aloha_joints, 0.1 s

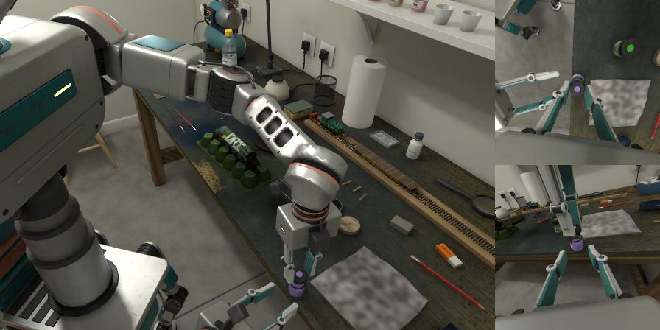R joints 15 4 -6 104 -145 79 -72, 610 -60 33, 49 79 -36, 85 -52 0, 50. L joints 86 -1 -80 55 -141 115 144, 642 -9 79, 0 0 -100, 80 60 0, 34. Torso joints 254. Camera 642 -445 706, -19 75 -64, 97 25 0
[1.503, -0.023, -1.394, 0.959, -2.453, 2.009, 2.506, 0.24, 0.261, 0.065, -0.113, 1.809, -2.539, 1.378, -1.264, 0.35, 0.254]

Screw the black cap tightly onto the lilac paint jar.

[1.492, -0.023, -1.395, 0.955, -2.455, 2.001, 2.506, 0.00, 0.309, 0.003, -0.148, 1.716, -2.579, 1.327, -1.262, 0.35, 0.255]
